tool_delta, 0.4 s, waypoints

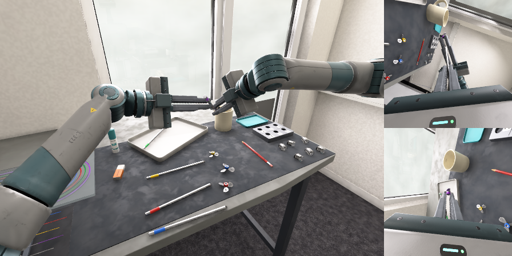R 76 259 638, -41 62 67, 32 78 -53, 11. L 34 195 528, 89 18 42, -6 -86 50, 7. Camera 409, -1 46 89, 100 3 0

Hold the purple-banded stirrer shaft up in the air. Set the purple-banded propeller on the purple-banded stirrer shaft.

R488496492501501499489 L500501501499501498493
